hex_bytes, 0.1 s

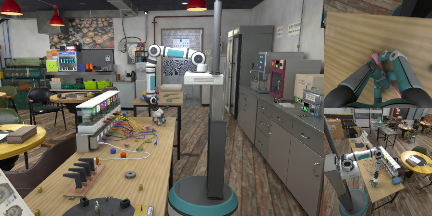R 2 587 2169, 39 86 34, -65 52 -56, 39, tips 0 28 100, 14 -4 144, 16 22 108, -16 22 108, -13 -4 144. Base. Camera 1418, 0 21 98, 100 1 0

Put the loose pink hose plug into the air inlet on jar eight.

7FE7E07C9800800800C1C800800800800800800800800800800800800800800800800800800
